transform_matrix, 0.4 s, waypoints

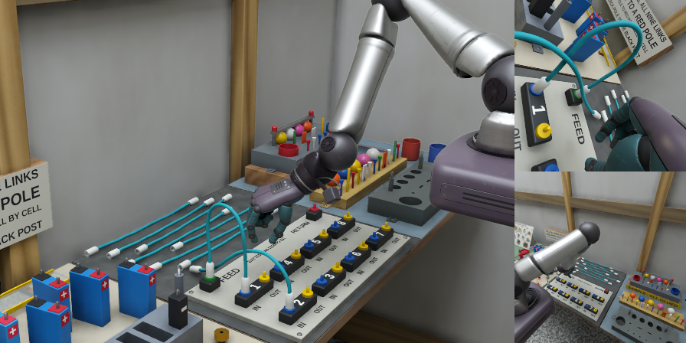R 478 140 100, 22 -8 -97, 72 69 11, 11, tips 15 28 125, 15 66 125, 6 43 74, -10 40 66, -21 39 60. Base. Camera -196 1218 714, 51 -79 -35, -83 -55 3
matrix: -0.659 0.720 0.220 0.478 0.724 0.686 -0.076 0.140 -0.205 0.109 -0.973 0.100; gripper: 0.011; thumb: 0.015 0.028 0.125; index: 0.015 0.066 0.125; middle: 0.006 0.043 0.074; ring: -0.010 0.040 0.066; little: -0.021 0.039 0.060
base: 0.000 0.000 0.000

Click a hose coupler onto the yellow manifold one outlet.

matrix: -0.857 0.342 0.386 0.596 0.329 0.939 -0.101 0.203 -0.397 0.041 -0.917 0.066; gripper: 0.012; middle: 0.006 0.043 0.073
